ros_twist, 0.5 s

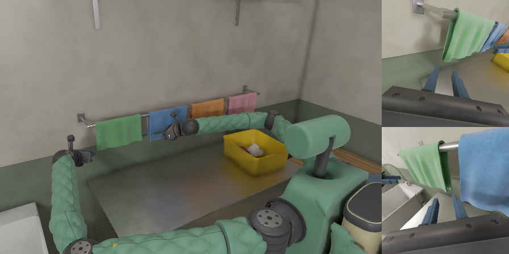R 907 128 292, 77 54 -35, 58 -82 0, 32. L 951 472 279, 62 -71 -34, -75 -66 0, 32. Base. Camera -270 881 948, 70 -59 -40, -64 -77 3

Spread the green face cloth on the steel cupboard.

right_twist: {linear: {x: 0.068, y: 0.058, z: -0.031}, angular: {x: 0.00, y: -0.01, z: 0.00}}
right_gripper: {position: 0.029}
left_twist: {linear: {x: 0.064, y: -0.086, z: -0.012}, angular: {x: 0.00, y: 0.01, z: -0.01}}
left_gripper: {position: 0.029}
cmd_vel: {linear: {x: 0.000, y: 0.000}, angular: {z: 0.000}}
